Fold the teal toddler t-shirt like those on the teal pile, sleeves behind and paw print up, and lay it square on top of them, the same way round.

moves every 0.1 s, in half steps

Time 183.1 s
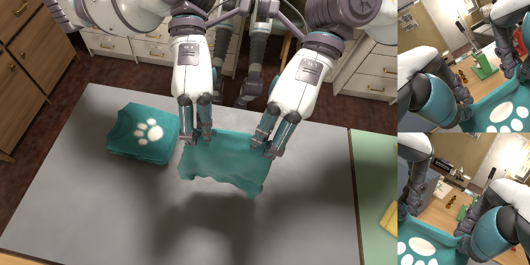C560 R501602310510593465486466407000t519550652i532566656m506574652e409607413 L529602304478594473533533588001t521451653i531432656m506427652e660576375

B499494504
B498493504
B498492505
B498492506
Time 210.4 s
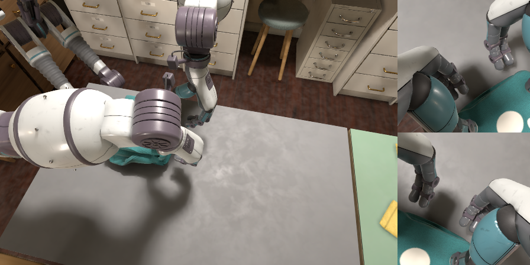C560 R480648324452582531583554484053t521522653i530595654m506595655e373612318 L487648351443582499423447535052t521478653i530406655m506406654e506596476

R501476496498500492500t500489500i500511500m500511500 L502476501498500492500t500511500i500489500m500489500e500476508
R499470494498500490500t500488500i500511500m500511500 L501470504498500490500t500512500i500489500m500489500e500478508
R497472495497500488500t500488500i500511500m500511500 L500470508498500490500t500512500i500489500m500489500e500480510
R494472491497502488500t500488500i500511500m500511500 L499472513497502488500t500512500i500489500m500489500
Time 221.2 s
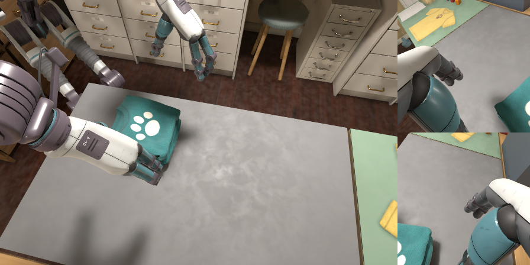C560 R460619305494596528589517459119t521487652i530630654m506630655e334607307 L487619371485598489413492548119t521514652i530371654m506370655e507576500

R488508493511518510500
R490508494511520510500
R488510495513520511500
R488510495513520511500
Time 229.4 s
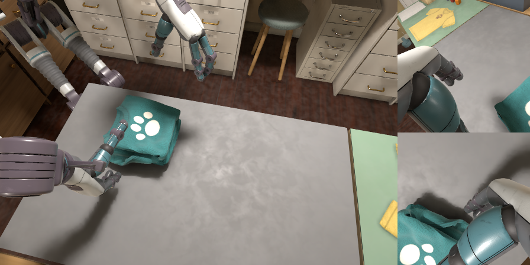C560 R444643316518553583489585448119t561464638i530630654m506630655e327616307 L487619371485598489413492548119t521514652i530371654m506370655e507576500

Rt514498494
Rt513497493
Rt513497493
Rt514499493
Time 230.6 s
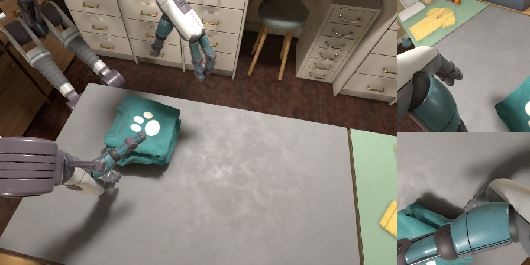C560 R444643316518553583489585448119t613470610i530630654m506630655e327616307 L487619371485598489413492548119t521514652i530371654m506370655e507576500

Rt507501494
Rt510501488
Rt511500486
Rt509499487
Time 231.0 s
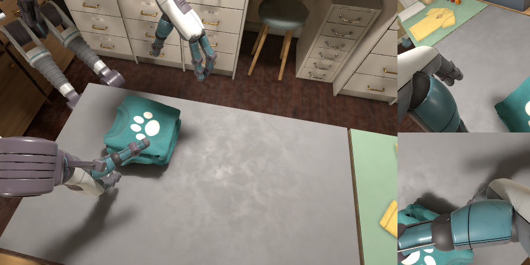C560 R444643316518553583489585448119t626478600i530630654m506630655e327616307 L487619371485598489413492548119t521514652i530371654m506370655e507576500

Rt508501487
Rt508499486
Rt507500486
Rt505501490
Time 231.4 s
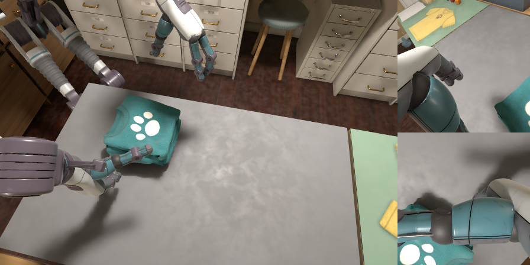C560 R444643316518553583489585448119t636482586i530630654m506630655e327616307 L487619371485598489413492548119t521514652i530371654m506370655e507576500

Rt505500489
Rt504502492
Rt504503492
Rt505504490
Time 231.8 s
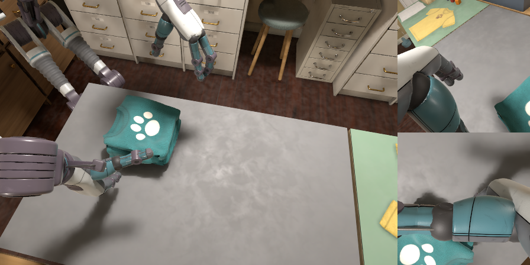C560 R444643316518553583489585448119t641484575i530630654m506630655e327616307 L487619371485598489413492548119t521514652i530371654m506370655e507576500

Rt503502494
Rt503502495
Rt503503493
Rt504504491
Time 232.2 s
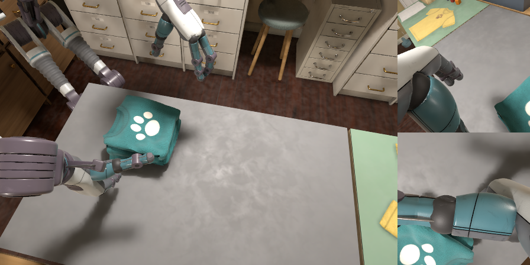C560 R444643316518553583489585448119t646489566i530630654m506630655e327616307 L487619371485598489413492548119t521514652i530371654m506370655e507576500

Rt504503489
Rt503504490
Rt504505486
Rt504505485
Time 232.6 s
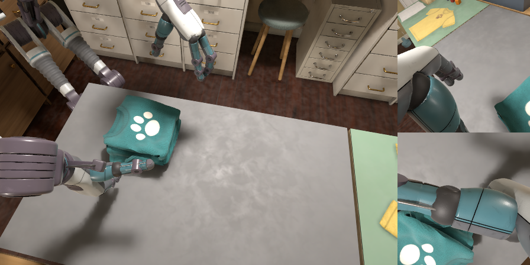C560 R444643316518553583489585448114t652496552i530630654m506630655e327616307 L487619371485598489413492548119t521514652i530371654m506370655e507576500

Rt503506488
Rt501502489
hold
hold
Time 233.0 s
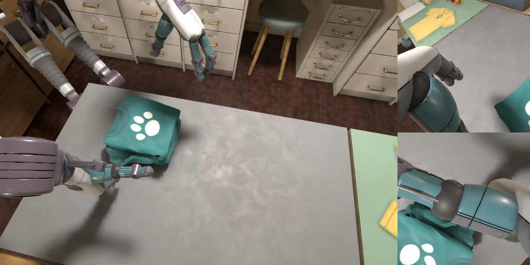C560 R444643316518553583489585448109t654501539i530630654m506630655e327616307 L487619371485598489413492548119t521514652i530371654m506370655e507576500

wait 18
R502502500 L492502494500498500500t500492502i500503501m500503500
L485504489500498498500t500488502i500506501m500506500
R501504498502500500500 L478506485500498498500t500486501i500509501m500509500
R500504498 L475506481500498498500t500488500i500510500m500510500e495492472
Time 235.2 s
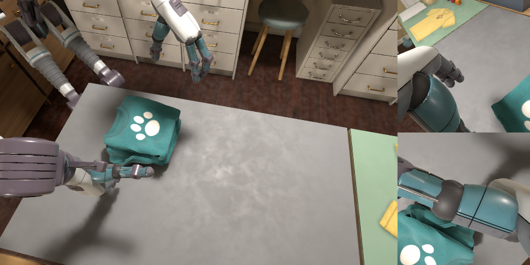C560 R444643316518552583489585449109t654501539i530630654m506630655e327617307 L484619369486598489412493547106t522502654i530378655m506376654e507576497

R500506500502500500500 L472508478500498498500t500490500i500510500m500511500e495490470
R500506500502500500500 L470508478499496496500t500490500i500510500m500511500e494490466
R502504500 L468508479497496497500t500490500i500510500m500511500e494494465
R502504500502500500500 L468510477497496497500t500489500i500510500m500511500e494494465
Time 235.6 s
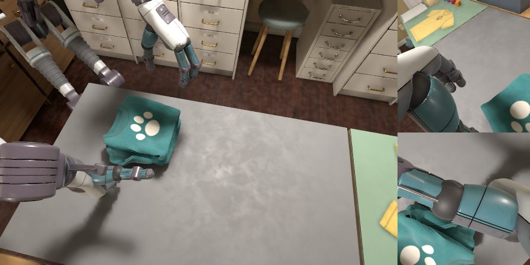C560 R445644316518551584490586450109t654501539i530630654m506630655e327617307 L478621364488599487411495545079t522490653i530391655m506390654e505574490

R502506500504500499500 L465512475t500490500i500510500m500511500
R502508500 L463512474499496496500t500491500i500511500m500511500
R502508500502502500500 L460514472499496496500t500492500i500511500m500511500
R502506500504502499500 L460516472499496496500t500492500i500511500m500511500
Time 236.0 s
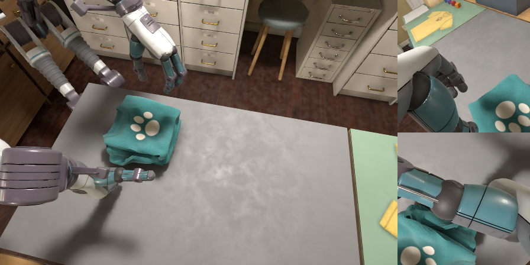C560 R445646316518549585490587452109t654501539i530630654m506630655e327618307 L470623359491599486409498542054t522478653i530404655m506404655e504573481

R502504500 L460516472499496496500t500491500i500511500m500511500e489498453
R502506500502500500500 L460518470497496497500t500491500i500506500m500505500e487496454
R500506500502500500500 L460518470497496497500t500497500i500506500m500505500e484494452
R500508500504500499500 L460520470499496496500t500497500m500504500
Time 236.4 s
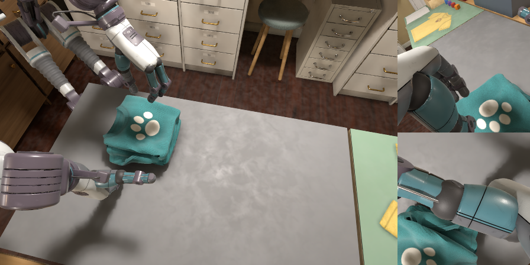C560 R445647316519548586490588453109t654501539i530630654m506630655e327619307 L463627354494599484408500540036t522469654i530414655m506413655e501573471

R502504500504500499500 L458520471499496496500t500495499i500506499
R502508500 L460522470499496496500t500499500i500501500m500501500
R502506500502500500500 L462522472497496497500
R502508500504500499500 L462524472497496497500t500501500e481502453
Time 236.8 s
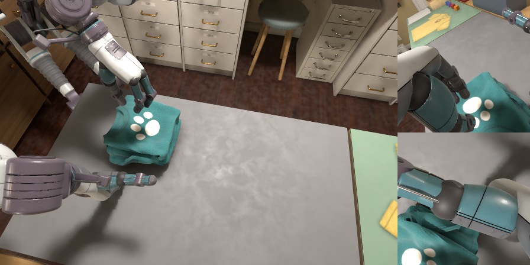C560 R446648316519546587490589455109t654501539i530630654m506630655e328620307 L454632347497599483407504537030t522467653i530418655m506416655e497574459

R502506500 L460524472i500499500e479500454
R502506500502500500500 L460522472499496496500
R502504500502500500500 L463524476499496496500
R502506501504500499500 L466524477499496496500
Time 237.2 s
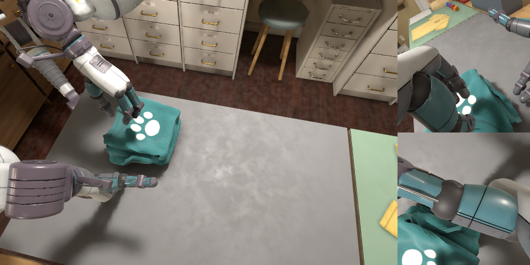C560 R446649316519544588491590457109t654501539i530630654m506630655e328621307 L446637341500598482406506534030t522467653i530417655m506416655e492575449

R502506501 L470524476
R500504502502500500500 L470522476498498499500
R500502500502500500500 L473520480498496499500e479504466
R502504500 L473516482
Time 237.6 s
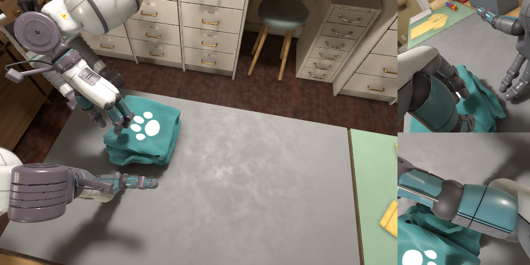C560 R446650316519542589491591459109t654501539i530630654m506630655e328622308 L440641337501598481406508533031t522467653i530417655m506416655e488577441

R502504500502500500500 L477514483499498496500
L480516486
hold
hold
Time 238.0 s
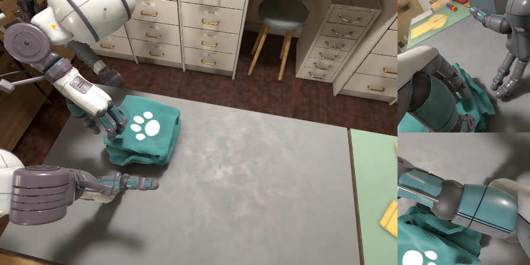C560 R447651316519541589491591460109t654501539i530630654m506630655e328622308 L435644333504598481405509531031t522467653i530417655m506416655e484578436

L500500502
hold
hold
hold
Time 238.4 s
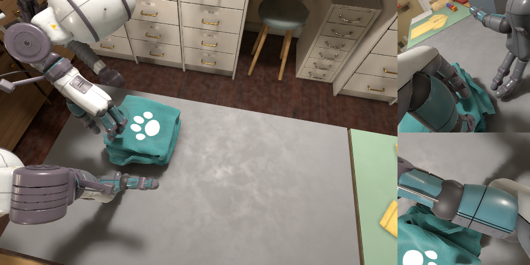C560 R447650316519541589491591460109t654501539i530630654m506630655e328622308 L435644333504598481405510531031t522467653i530417655m506416655e484578436

hold
L502500500
hold
hold
hold
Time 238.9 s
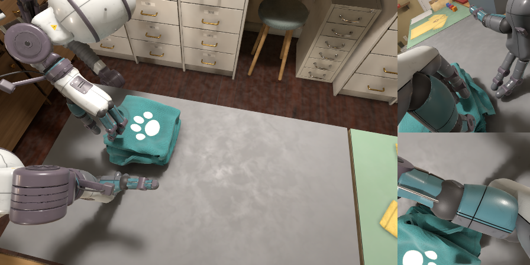C560 R447650316519541589491591460109t654501539i530630654m506630655e328622308 L436644333504598481405510531031t522467653i530417655m506416655e484578436

L498502500500500498500
L494506501497500495500
L492508500496500493500
L492510500496500493500
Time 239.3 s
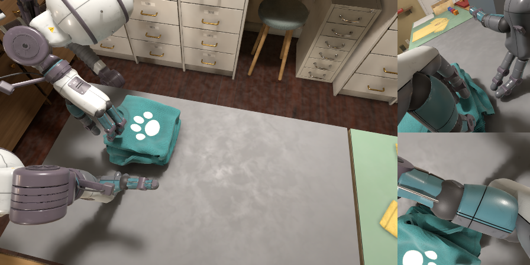C560 R447650316519541589491591460109t654501539i530630654m506630655e328622308 L435645333507597479406514531031t522467653i530417655m506416655e484578435

L492510500498500492500
L492510502498500490500
L492510502498500490500
L492510502498500492500e487492487
